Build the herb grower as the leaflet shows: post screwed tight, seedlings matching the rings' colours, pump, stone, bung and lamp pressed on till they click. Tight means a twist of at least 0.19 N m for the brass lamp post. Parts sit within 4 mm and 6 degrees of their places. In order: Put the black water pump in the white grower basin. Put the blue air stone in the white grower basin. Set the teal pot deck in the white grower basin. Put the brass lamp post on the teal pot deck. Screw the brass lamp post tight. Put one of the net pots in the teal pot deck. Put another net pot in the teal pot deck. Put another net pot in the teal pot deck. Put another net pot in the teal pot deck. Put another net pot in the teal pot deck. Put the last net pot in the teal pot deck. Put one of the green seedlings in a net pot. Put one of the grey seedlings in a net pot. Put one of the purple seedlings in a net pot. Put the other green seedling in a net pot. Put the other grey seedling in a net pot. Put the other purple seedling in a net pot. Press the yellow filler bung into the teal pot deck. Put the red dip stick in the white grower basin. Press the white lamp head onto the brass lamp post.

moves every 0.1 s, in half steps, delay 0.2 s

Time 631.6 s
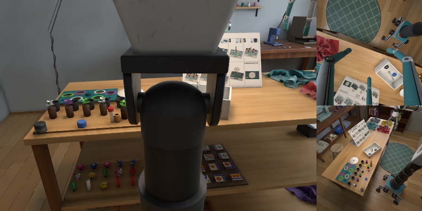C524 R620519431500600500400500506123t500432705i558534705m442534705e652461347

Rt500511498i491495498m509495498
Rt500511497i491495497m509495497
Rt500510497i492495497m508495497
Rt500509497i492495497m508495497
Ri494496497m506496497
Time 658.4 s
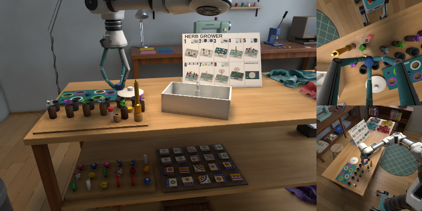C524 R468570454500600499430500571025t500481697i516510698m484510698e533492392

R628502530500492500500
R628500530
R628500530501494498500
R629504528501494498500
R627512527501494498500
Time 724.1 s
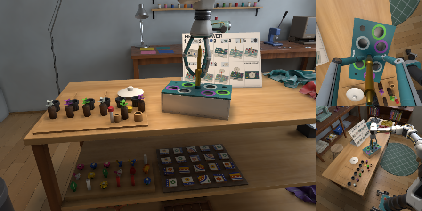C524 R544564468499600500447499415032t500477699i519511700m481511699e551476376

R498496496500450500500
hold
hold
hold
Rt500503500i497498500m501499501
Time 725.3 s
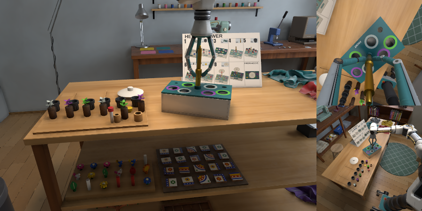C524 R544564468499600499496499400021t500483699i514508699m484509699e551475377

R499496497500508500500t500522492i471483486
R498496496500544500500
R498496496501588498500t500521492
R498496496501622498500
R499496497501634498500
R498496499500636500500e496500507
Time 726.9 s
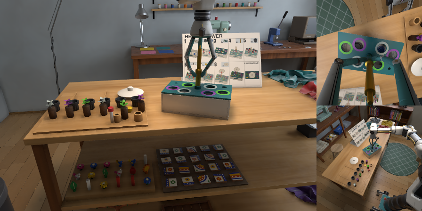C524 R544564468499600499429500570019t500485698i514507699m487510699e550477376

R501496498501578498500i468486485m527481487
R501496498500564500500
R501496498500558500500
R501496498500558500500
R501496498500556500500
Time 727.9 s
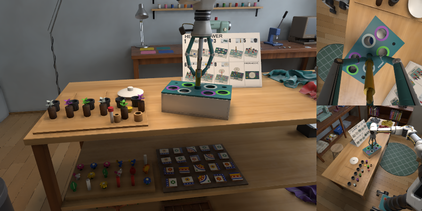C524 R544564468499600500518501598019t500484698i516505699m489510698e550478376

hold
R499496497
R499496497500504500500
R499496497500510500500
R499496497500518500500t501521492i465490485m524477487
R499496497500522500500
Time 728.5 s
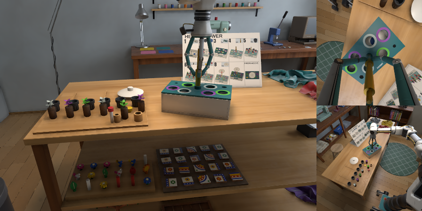C524 R544564468499600499509501600019t500484698i515507699m487509699e550478376

R499496497501524498500
R499496497501524498500
R499496497500524500500t501521492i465492485m523476487
R499496497500520500500
R499496497498514499500
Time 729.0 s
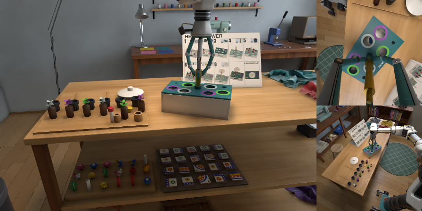C524 R544564468499600500523500597019t500484698i515506699m488509699e550478376

R499496497498510499500
R498496499500510500500t501521492i464493485m522475487
R499496497500510500500
R499496497500510500500
R498496496500498500500
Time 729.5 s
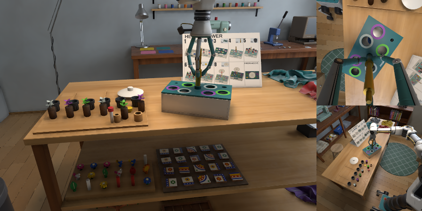C524 R544564468499600499533501595019t500484698i515506699m488509699e550478376

Rt501521493i463494485m521474487
Rt501521493
Rt501521492
Rt501521492
R499496497500504500500t501521492i463494484m521473486
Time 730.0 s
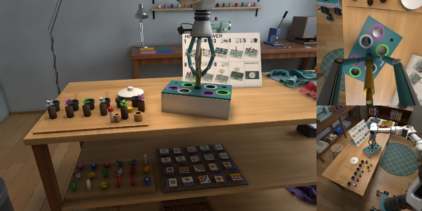C524 R544564468499600500533501595019t500484698i514507699m487509699e550478376

R499496497500508500500t501521492
R499496497500512500500t501521492
R499496497500514500500t501521493m521473487
R499496497500516500500t501521492
Rt501521492i462495484
Rt501521492
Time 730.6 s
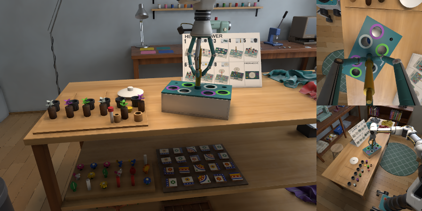C524 R544564468499600500537501593019t500484698i514507699m487509699e550479376

Rt501521492
Rt502521492m520472486
Rt502521492
Rt501516494i474491489m518484491
Rt500506498i490499497m505493497
Rt500499500i500501500m499500500
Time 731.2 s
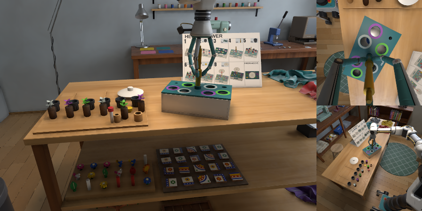C524 R544564468499600500541501591020t500483698i515506699m487510699e550479376

Rt500499500i500501500m498500500
Rt500498500i500501500m498500500
Rt500498500i501501500m498501500
Rt500495500i504504500m495503500
Rt500494501i505505500m494503501
Rt500496501
Ri501502500
Rm499500500
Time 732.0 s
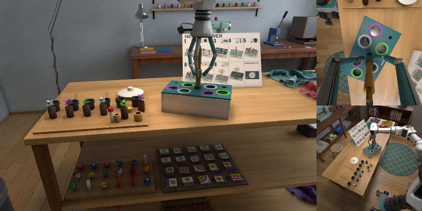C524 R544564468499600500542501591034t500477698i521511699m481512699e550479376

hold
Rt500499500
Rm499500500
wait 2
R497478498t500494500i505503500m495503500
R495458501t500491500i508504500m492504500
R483442518501500498500i507504500
R470444536
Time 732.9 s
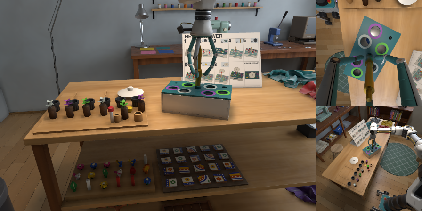C524 R544563468498600500542501591045t500471699i525514699m475515700e550479376

R450468563
R433496584500498500500
R416522590
R403534585501496498500
R389540565e418524575
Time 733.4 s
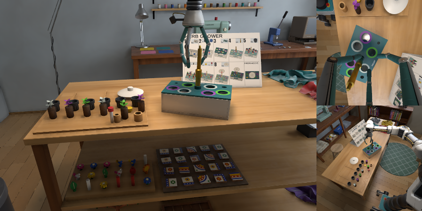C524 R535556479499600500541501591056t500465699i530517699m470517700e544479385

R381542542
R376546511501498498500
R375546485
R376546459501498498500
R381542443
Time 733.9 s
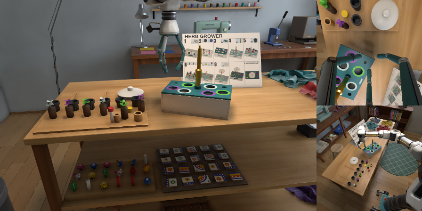C524 R512566490500600499539501592056t500465699i530517699m470517700e528484399

R386540430e508528482
R391538425502498501500e508526482
R402544430e504524486
R416550438e494532490
R443550458e491526495
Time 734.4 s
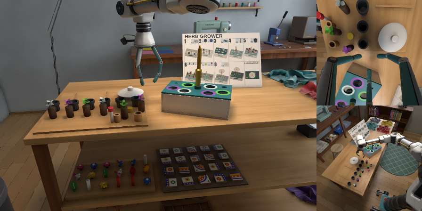C524 R488575478501600500538499592056t500465699i530517699m470517700e528491397

R467544477e489522498
R489528491e493514500
hold
R499502497
hold
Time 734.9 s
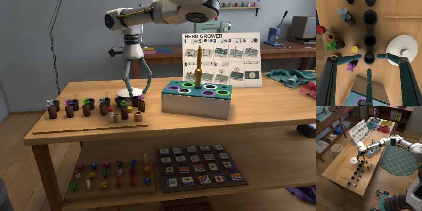C524 R478585472500600500538500592056t500465699i530517699m470517700e527496395

hold
R499508497
R499520497
R498528496500498500500
R497528498
hold
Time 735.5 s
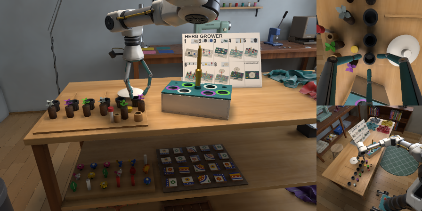C524 R478587472500600500538500592056t500465699i530517699m470517700e527497395

R499508497
hold
hold
hold
R499500497t500502500i498499500m503499500
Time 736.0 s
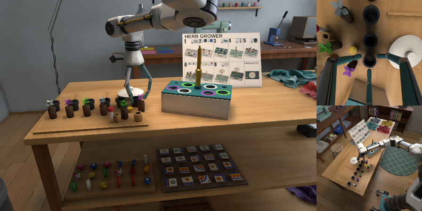C524 R478591472500600500537500593056t500465699i530517699m470517700e526499395

R501502498t500504500i496498500m504498500
Rt500504500i496498500m504497500
Rt500504500i496498500m504497500
Rt500504500i496498500m504497500
Rt500504500i496498500
Ri496497499m504498499
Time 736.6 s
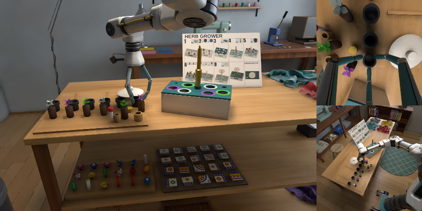C524 R479591472500600500537500593045t500471699i525515699m475514700e526499395

Rt500507498i491494497m510495497
Rt500508498i490494497m511494497
hold
hold
R498494499
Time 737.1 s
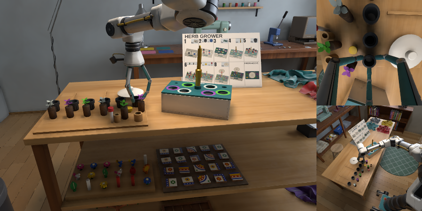C524 R479591472500600500537500593039t500473699i523513699m478513699e526499395

R498478499
R499456497
R503424495
R510400487
R521382480
R536378470
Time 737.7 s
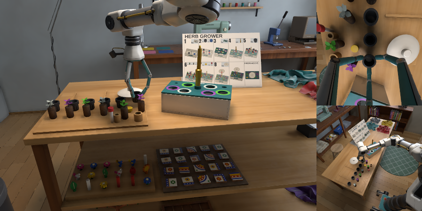C524 R479584472500600501537499593039t500473699i523513699m478512699e527497395

R554390455e562444464
R570406443e572442447
R584432431
R595452423
R601476417
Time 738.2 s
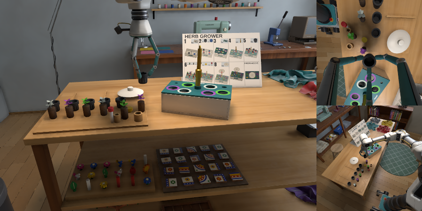C524 R489561464500600501537499593039t500473699i523513699m478512699e539486388

R605490418
R607502419
R610506425498500499500i490495497m508494497
R614510434
R620510449
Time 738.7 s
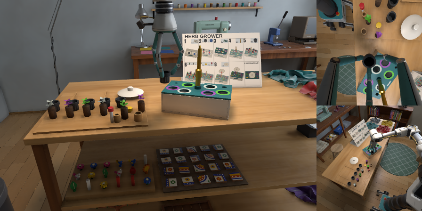C524 R511557447500600501537499593039t500473699i523513699m478512699e555476369

R625510471
R629512489
R629510512
R626510529
R619508550
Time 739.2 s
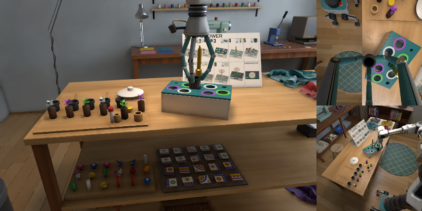C524 R538560440500600500537500593039t500473699i522513699m478512699e562468353

R609508563
R592516565
R572526555e473534558
R546532536i491495498m510495498e478526547
R523532520
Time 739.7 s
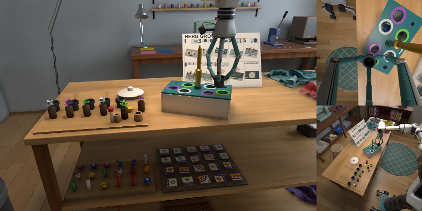C524 R562564451499600500537501593039t500473699i522513699m477512699e560471359

R507522504
hold
hold
hold
hold
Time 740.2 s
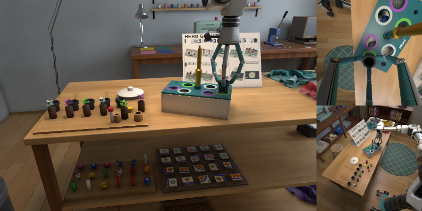C524 R567569455500600500537500593039t500474699i522514699m478512699e557475365

hold
R497500498
R497504498
R498508499
R498510499
R499510497i491494497
R498510496
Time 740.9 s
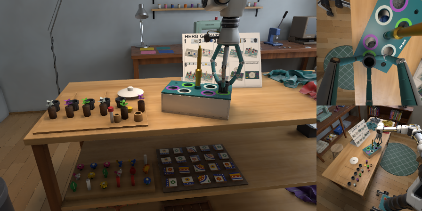C524 R567570455500600500537500593039t500474699i522514699m478512699e557475365

R498510496
R498512496
R497512498
R497512498
R497510498
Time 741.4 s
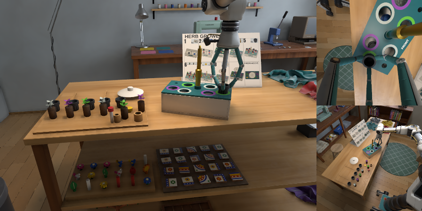C524 R567573455500600500537500593039t500473699i522513699m478512699e556476365

R498510496
R499510497
R499510497
R498508499
hold
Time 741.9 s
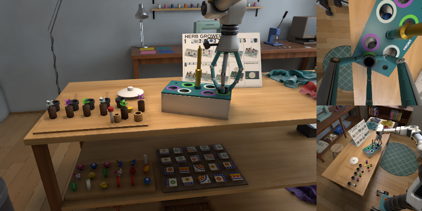C524 R567576455500600500537500593039t500473699i522513699m478512699e556478366

R498500496
hold
hold
Rt500503499i496497499m505497499
Rt500499500i499500500m500499500
Ri501501500m499500500
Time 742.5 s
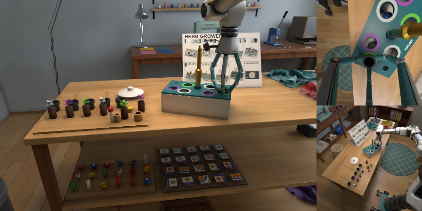C524 R567578455500600500537500593040t500473699i523513699m478512699e556478366

Rt500499500i501501500m498501500
Rt500498500i502501500m498502500
Rt500497500i503502500m497502500
Rt500494500i506504500m493504500
Rt500493501i507504501m492505501
Rt500494501i506503501m493505501
Rt500495501i504502501m495503501
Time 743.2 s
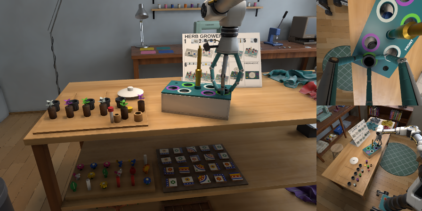C524 R567578455500600500537500593048t500469699i526515699m474514699e556478366

R498488496m497502500
R496470495t500499500i501501500m499500500
R486454488t500508498i491495498m509494498
R470448471t500519495i478487494m522487494
R446458450t500501500i500500501m501500500
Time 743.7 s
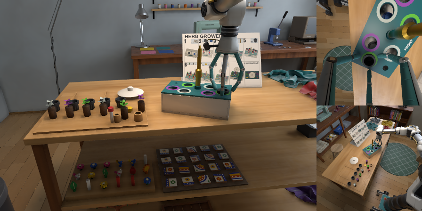C524 R567576455500600500537500593063t500462700i532518700m467519700e556478366

R422476432i508505502
R399490423i512507503
R382498425
R371500440
R365502457
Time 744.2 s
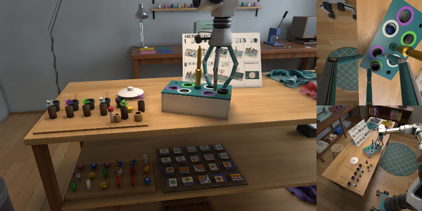C524 R555569445501600500537499593054t500466699i529517699m471517699e561471356

R361502480
R361502501
R361502521e474542561
R365502538
R369502551
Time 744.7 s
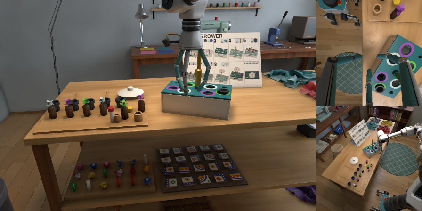C524 R527570437501600500537499593055t500466699i529517699m470517699e561472355

R373502561
R375502564
R378500568
R378502568
R378502568
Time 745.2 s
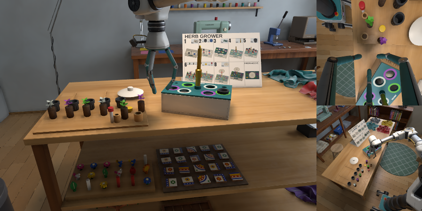C524 R500571448501600500537500593056t500466699i529517699m470517699e551483373

R376504567
R379510566e406530580
R392526560e410528568
R413550547e421530549
R442564529
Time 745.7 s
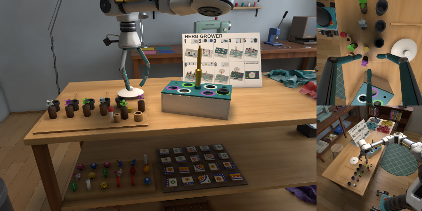C524 R474573463500600499537500593056t500466699i529517699m470517699e532493393

R469560514
R486542504
R497522498
hold
hold
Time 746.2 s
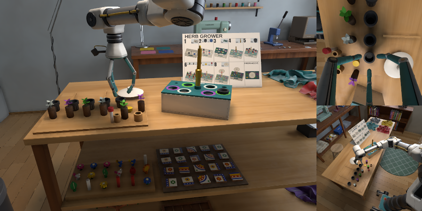C524 R462584470501600499537500593056t500466699i529517699m470517699e519499400

hold
R497508498
R497520498
R498530496
R498528496
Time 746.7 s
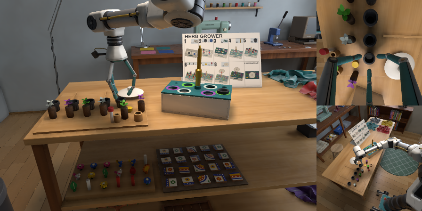C524 R462586470500600500537500593056t500466699i529517699m470517699e519500399

hold
R497506498
hold
hold
R499498497
Rt500502500i498499500m502499500
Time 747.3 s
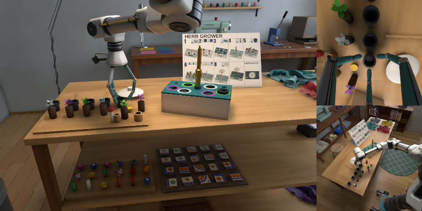C524 R462591470500600500537500593056t500466699i529517699m470517699e518502399

R501500498t500504500i496497500m504498500
R503502499t500504500
Rt500504500i496498500m504498500
Rt500504500i496498500m504498500
Rt500504500m504498500
Rt500504499i495497499m504497499
Rt500507498i490494497m509494497
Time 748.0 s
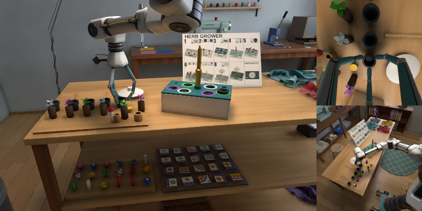C524 R462591470500600500537500593043t500472699i524514699m476514699e518502399

Rt500507498i489494497
Ri490494497
hold
hold
R498494499m509496498
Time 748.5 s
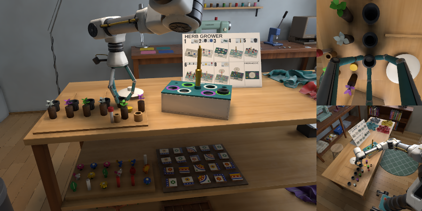C524 R462591470500600500537500593039t500474699i522513699m478513699e518502399

R498478499
R501456498
R509426501
R520402505e530456504
R541390512e536446502
R562392520
